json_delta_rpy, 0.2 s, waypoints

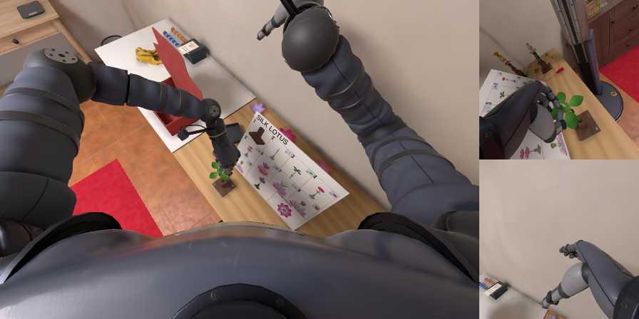R 568 -87 580, 71 33 -62, 65 -64 41, 96, tips 15 -12 123, 21 106 124, 4 106 125, -13 107 122, -28 104 102. L 345 61 193, -12 10 -99, 79 61 -3, 0, tips 18 -36 106, 18 -56 108, 6 -43 67, -10 -41 59, -22 -40 54. Base. Head 0 66. Camera 110 0 805, 41 0 -91, 0 -100 0

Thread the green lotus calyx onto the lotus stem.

{"right": {"position": {"x": 0.3, "y": -0.2, "z": -0.3}, "rotation": {"roll": 0.4, "pitch": 0.5, "yaw": 0.2}, "thumb": {"thumb_x": -0.1, "thumb_y": 0.1, "thumb_z": 0.0}, "index": {"index_x": 0.0, "index_y": -0.1, "index_z": 0.0}, "ring": {"ring_x": 0.0, "ring_y": -0.1, "ring_z": 0.0}}, "left": {"position": {"x": 0.0, "y": 0.0, "z": -24.8}, "rotation": {"roll": 0.5, "pitch": 0.0, "yaw": -0.5}, "thumb": {"thumb_x": -0.5, "thumb_y": -1.9, "thumb_z": -1.0}, "index": {"index_x": 0.5, "index_y": 3.7, "index_z": -2.2}, "middle": {"middle_x": 0.0, "middle_y": 0.0, "middle_z": -0.1}, "ring": {"ring_x": -0.9, "ring_y": -0.1, "ring_z": 0.8}, "little": {"little_x": 0.5, "little_y": -0.1, "little_z": 0.0}}, "base": {"forward": -0.3, "left": 0.0, "turn_left": 0.0}, "head": {"pan": 0.1, "tilt": 0.0}}
